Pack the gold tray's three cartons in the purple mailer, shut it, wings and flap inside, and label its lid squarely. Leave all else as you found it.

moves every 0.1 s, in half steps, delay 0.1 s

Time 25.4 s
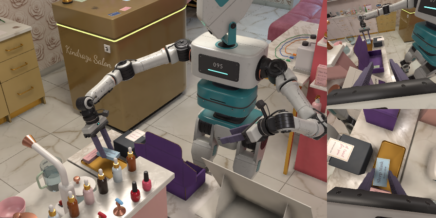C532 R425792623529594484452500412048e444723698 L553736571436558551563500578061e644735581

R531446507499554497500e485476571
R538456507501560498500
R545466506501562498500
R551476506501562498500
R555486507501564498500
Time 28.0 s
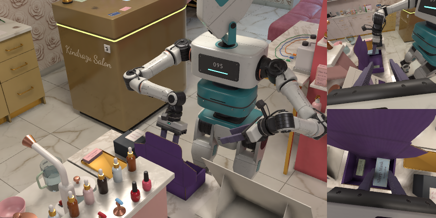C532 R492780596479594473421500562048e457723671 L553736571436558551563500578061e644735581

R493534491
R495548492
R498554495
R498560499
R500558500
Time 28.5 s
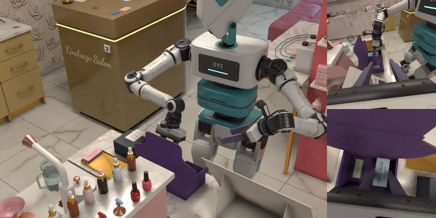C532 R491790595479594474422500562048e458728671 L553737571436558551563500578061e644735581

R499554502
R497546501
R495534502
R494526504500500500510
R497514503500500500506
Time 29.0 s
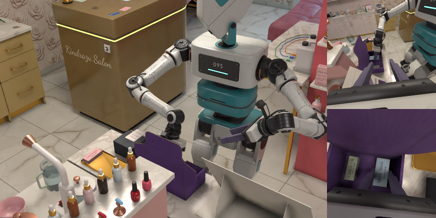C532 R490803595479594473421500562048e459734673 L553736571436558551563500578061e644735581

R499504502
hold
hold
hold
hold
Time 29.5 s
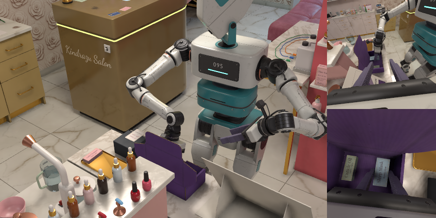C532 R490805595479594473421500562054e459735673 L553736571436558551563500578061e644735581

hold
R500482500
R502460501
R507434505
R511418510e490458492
R508410518
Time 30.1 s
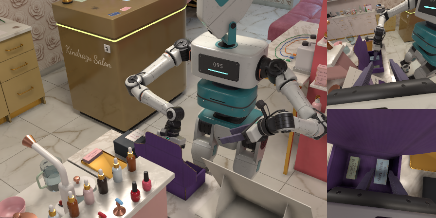C532 R491797596480594473421500562054e458731673 L553736571436558551563500578061e644735581

R498416529
R469440544
R437468556
R420484562500500500500
R415490565499498502500
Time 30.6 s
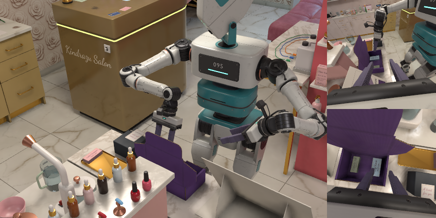C532 R485778605479594473421501562054e451722681 L553736571436557551563500578061e644735581

R410496561
R407500558
R405506551500498500500
R403512544
R397518537
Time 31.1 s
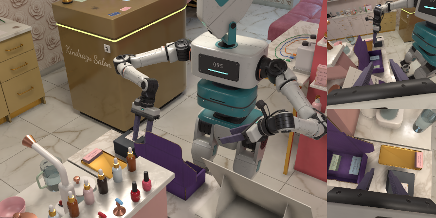C532 R461778622479594472420501560054e442720708 L553736571436557551563500578061e644735581

R397522533502500501503e498490565
R395524530500498500500e501488551
R394524528
R395526530499498502500
R398524529
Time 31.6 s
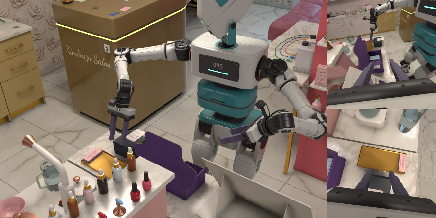C532 R433784631480594472420501559057e442718725 L553737571436558551563500578061e644735581

R403522527
R413522524500498500500
R436516517
R462508512
R483502505
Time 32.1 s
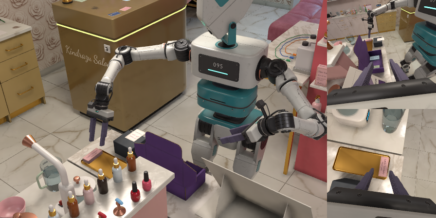C532 R409789638481594471418501558057e442719729 L553736571436558551563500578061e644735581

R496500501
hold
hold
hold
R496514492
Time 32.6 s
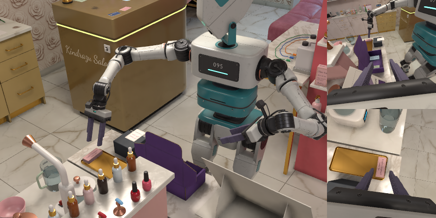C532 R407790639480594471418500558057e442719730 L553736571436558551563500578061e644735581

R490530486
R490542481
R490544481
R492540487499502502500
R495532492
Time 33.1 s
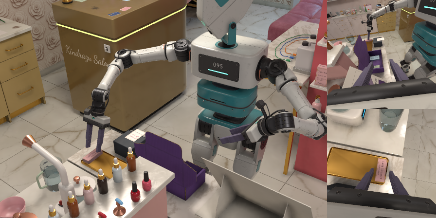C532 R405797636480594471418500558057e442722724 L553736571436558551563500578061e644735581

R495526496
R497522497
R499514497
hold
hold
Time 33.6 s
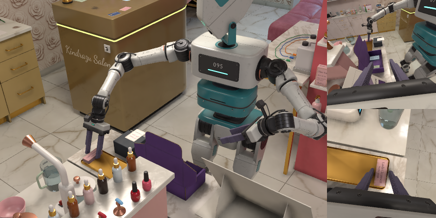C532 R403805634479593471419500559057e442725722 L553736571436558551563500578061e644735581

R500500500500500500476
hold
hold
hold
hold
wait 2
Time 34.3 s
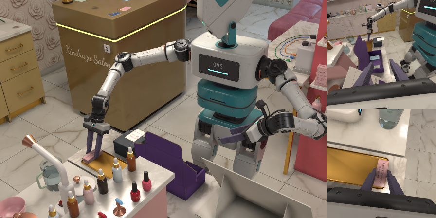C532 R403804634479593471419500559039e442725722 L553736571436558551563500578061e644735581

hold
R500502500500500500493
R500502500500500500504
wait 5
R500480500
R500456500
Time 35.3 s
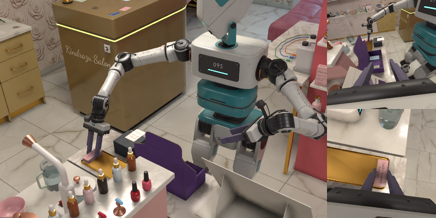C532 R404804634479594472419500559039e442725722 L553736571436558551563500578061e644735581

R502430501e496472511
R511416504e495466513
R529412508
R549418511501502498500
R570438506
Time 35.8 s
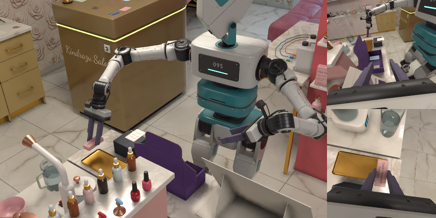C532 R408784635479593471419500559039e442718726 L553737571436558551563500578061e644735581

R589458496500502500500
R600480489500502500500
R606492483
R611498481501502498500
R612500479e496502458
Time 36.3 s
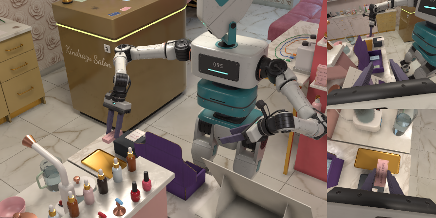C532 R433776633478593471420500560039e442716728 L553736571436558551563500578061e644735581

R609500476
R605500470
R602502460501502498500
R597504450
R591506437
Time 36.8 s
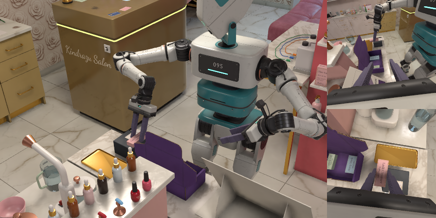C532 R462776624478593472421500562039e441718711 L553736571436558551563500578061e644735581

R585506429
R584508426e536508396
R582508426e546504397
R582508426
R582508426
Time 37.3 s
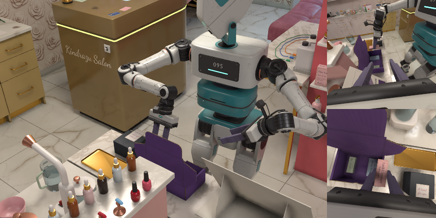C532 R485778604478594473422500562039e450721682 L553736571436558551563500578061e644735581

R578506431
R569504438
R550504456
R529502472
R511500487
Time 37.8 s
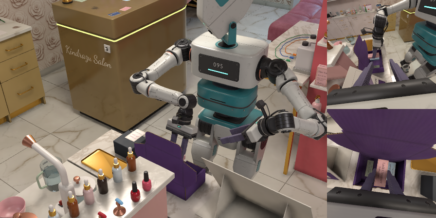C532 R503780588478594473421500562039e465723662 L553737571436558551563500578061e644735581

hold
hold
hold
hold
R497516497
R493532491
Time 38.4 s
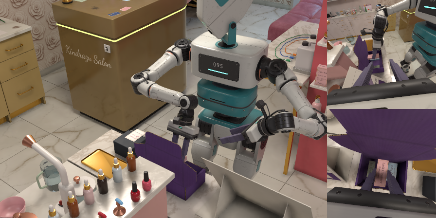C532 R503780587478594472421500562039e467723660 L553736571436558551563500578061e644735581

R495546492
R498554495
R499558497
R500558500
R500552500
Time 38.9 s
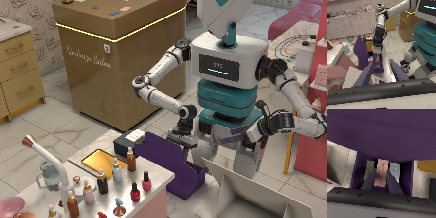C532 R502793586478594472421500562039e468729661 L553736571436558551563500578061e644735581

R500546500
R500536500
R500526500500500500510
R502514501500500500505
hold
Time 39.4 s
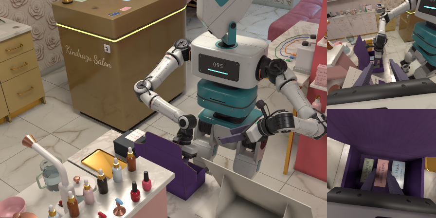C532 R502804586478594472421500562039e469734662 L553736571436558551563500578061e644735581

R500500500
hold
hold
hold
hold
hold
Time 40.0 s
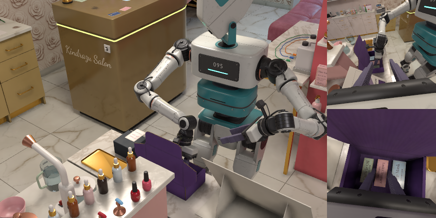C532 R502805586478594472421500562044e469734662 L553736571436558551563500578061e644735581

hold
R500480500 L489502500499494496497
R501458503 L478504501498488489491
R505432508 L465504502494478481500
R509412516 L456506503490470475485
R504402523500496500500 L450508503489466471500
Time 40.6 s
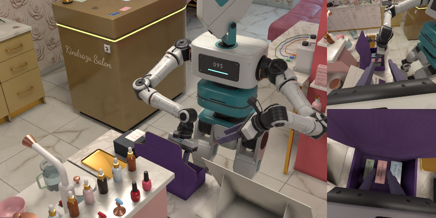C532 R503794587478593472421500562044e468731662 L547737572437566542553496585046e642734580

R492406529503486499500 L446508502490464469494
R465418538505472498500 L446508502488464468500
R441430547507460498500 L449510501487468470494
R428438551509452499500 L454510498487474470500
R428444546509448499500 L458512493487480470495
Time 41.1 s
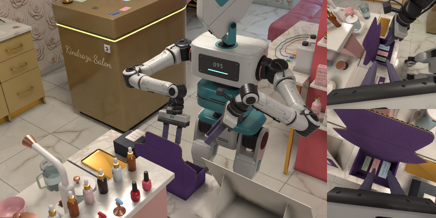C532 R495771597486594470409499541044e457720670 L533740572451586515523496597034e629726574

R434452536511446500500 L462514488487488472500e425458490
R440458525515446501492 L465518485487498472496e430450494
R447466513520446503500 L471518479487506472500e437448498
R452472502521444506485 L475520474489514473496e437446503
R458478491521442507500e506486489 L479522469489524473500e440444508
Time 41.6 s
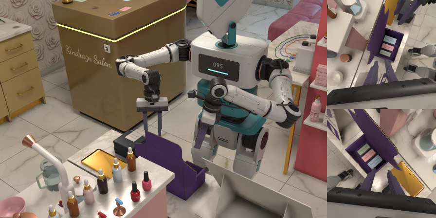C532 R478759604499598480400497491042e448712684 L524744568476597502519502598021e609714572

R463484484522442510491e522472457 L481524465489532473497e438446514
R466488477525442513500 L483524460489536473500e436462519
R465488473525442513494 L486524457490540475497e432476522
R467490473524444511500e543464445 L486522461492538476500
R470490476519448511497e541460451 L489518466490532480500
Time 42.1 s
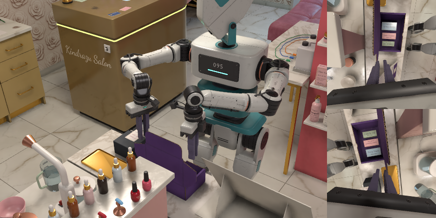C532 R469755600497600499417496445017e455705672 L520750559499600497546503589015e591702577

R476492483514462509500e533470467 L492514476493522485500
R485496488508476507500e522484480 L495508485496514492500
R493498495503488503500e509496493 L496504494497506497500
Re501498498 L498500499498502499500
R500500500
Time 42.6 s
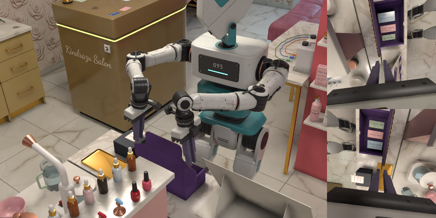C532 R464753596489599509438500421014e462698664 L517753553511599491562500578015e580701582

hold
hold
hold
R500516500 L500514500
R500530500 L500530500
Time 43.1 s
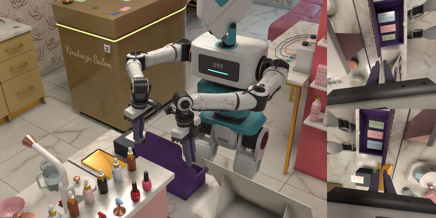C532 R464754596489599508438500422014e462698664 L517754553511599491562500578015e581701581

R500540500 L498540499
R500540500 L500540500
R500536500 L500536500
R500530500 L500530500
R500518500 L500518500
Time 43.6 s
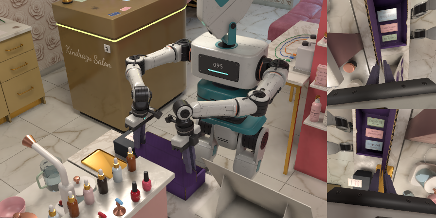C532 R464763596489599509438500422014e461703664 L517763553511599491562500578015e581705581

hold
hold
R500498500500500500486 L500500500500500500485
hold
hold
hold
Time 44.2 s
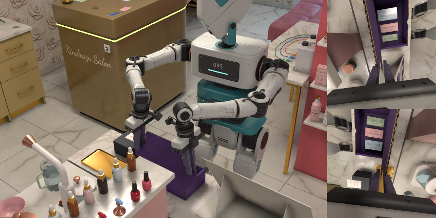C532 R464765596489599508438500422003e461704664 L517765553511599491562500578015e582707580

hold
hold
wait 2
R503500503500512500500 L503500503500488500500
R507500505500524500500 L504500508500476500500
R508500507500532500500 L505500510500468500500
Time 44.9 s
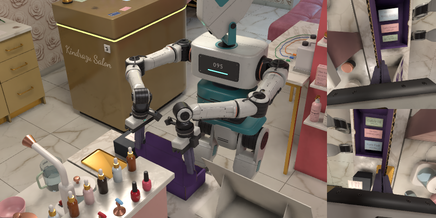C532 R464765596490599509433500426002e461704664 L518765554511599492557500582002e582707580

R510500508500536500500 L504500512500464500500
R512500507500538500500 L504500512500462500500
R512500507500540500500 L503500514500460500500
R513500505500540500500 L503500514500460500500
R513500505500538500500 L501500515500460500500
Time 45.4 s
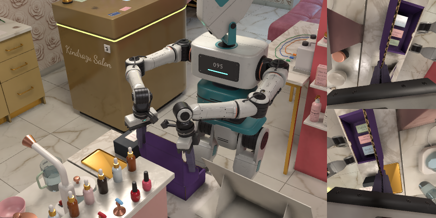C532 R467765598493599512412500453002e461704664 L519765557513599496526500597002e582707580

R515500505500538500500 L501500515500462500500
R515500505500538500500 L501500515500462500500
R516500504500538500500 L500500517499462502500
R516500504498540499500 L498500516499462502500
R516502504497540501500 L498502516499462504500e511498493
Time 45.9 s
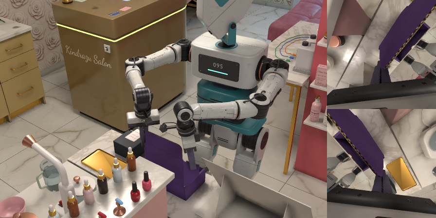C532 R470765600497599513401499487002e460705665 L520765560513599500490501599002e582708580

R516502502496538501500 L498502516499460504500e515496493
R518502502495538502500 L498502518496462505500e515498493
R520504503493538502500 L498504518495462507500
R520504503491536501500 L500504519495464509500
R520506503490536503500 L500506519494464511500
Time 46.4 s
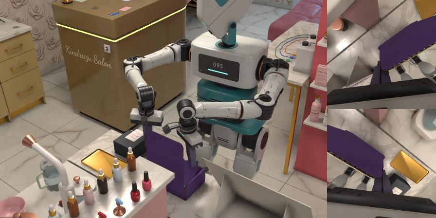C532 R475766600499600508403497524002e458706667 L520766565508600501455503589002e587708578

R519508505488534504500 L499508521493464512500
R519508505485532505500 L499508521491466514500
R521510507481532506500 L501510522489470517500
R521514507478530507500 L501514522488472521500
R522516510476526508500 L504516523486474522500
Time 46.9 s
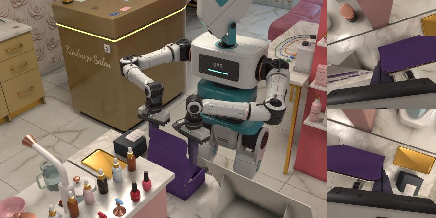C532 R480768602493599493415498553002e454708673 L520768570495600492429503571002e596711575

R521518512475522510500 L506518524484478522500
R519522513474516514500 L509522522481484523500
R516526514471510515500 L510526520476488525500
R515528516472506520500 L510528519474494525500
R513530517473502522500 L511530517472498524500
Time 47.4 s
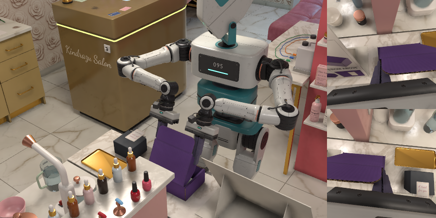C532 R485773605477592469425503566002e449711681 L522774576476592470418497558002e608717572

R512532515473500522500 L512532513471502521500
R508532513475498523500 L511534510470504519500
R506532513478494526500 L512534509469504516500
R505532510480494527500 L510532508469506514500
R504526508484494522500 L509526505474506512500e502522507
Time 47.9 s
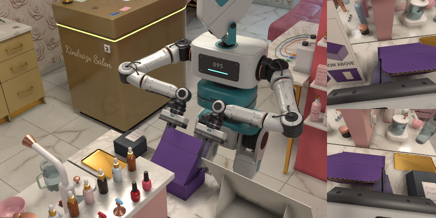C532 R487782609458573446423502563002e450719681 L525782579458573446420498561002e616726573

R502518505491496514500e510510484 L505518504483504507500e483472494
R498502499503498503500e502478488 L501504498499504497500e478444490
R495490496513500492500e494462498 L498490495510502489500
R494480494521500484500 L496482492519500483500
R494478494523500483500 L496480492521500482500
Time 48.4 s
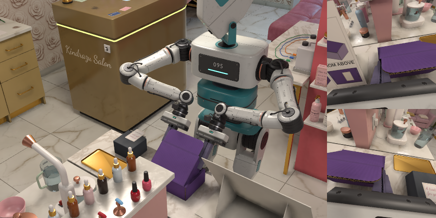C532 R487783610456571444421499561002e451719678 L526783579456571444422502563002e613721573

R494480494520500486500 L496482492521500484500
R496484494515500488514 L496486494515500488514
R497492497509500493500 L499492497509500493500
hold
hold
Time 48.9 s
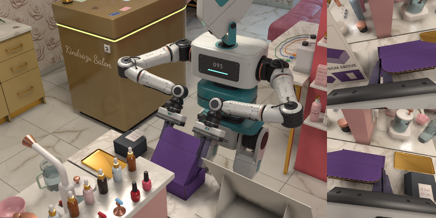C532 R486778609465582455421499561004e449712681 L525779578465582455422501563016e613714572

hold
hold
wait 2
R510490512494500504500 L509490512494500504500
R521480525488500509500 L520480526490500509500
R526474535488500510500 L530474534488500510500
